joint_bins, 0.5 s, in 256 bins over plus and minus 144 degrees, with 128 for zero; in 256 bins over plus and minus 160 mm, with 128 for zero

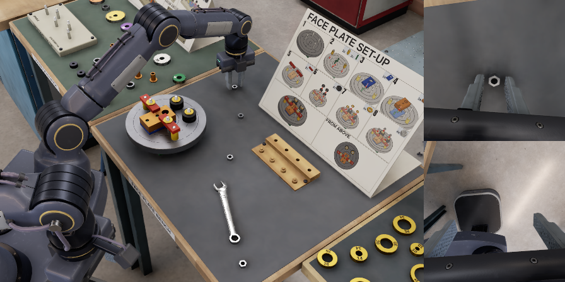R joints -5 8 16 86 -21 94 21, 399 -198 310, 0 0 -100, 0 -100 0, 110. L joints 49 44 -22 52 7 68 69, 337 715 21, 0 0 -100, 72 69 0, 29. Torso joints 508. Base. Camera 728 -518 1046, -25 66 -70, 94 35 -1

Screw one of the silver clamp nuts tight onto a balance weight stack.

128 128 128 128 128 128 128 255 128 128 128 128 128 128 128 0 128 128 128 128
